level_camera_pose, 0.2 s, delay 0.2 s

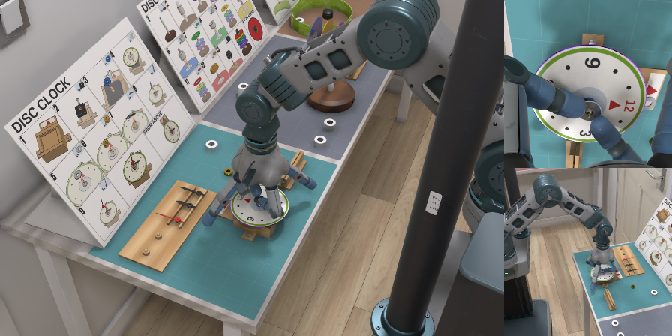R 12 880 844, 0 100 0, -43 0 91, 14, tips 0 -16 128, 114 0 147, 0 16 128, -118 0 144. Base. Camera 920, 0 68 73, 100 1 0
R503720461500600500457500591014t500500500i500500500m500500500r500500500 B500500500

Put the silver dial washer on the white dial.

R502720461500600500458500591010t500502498m500498499
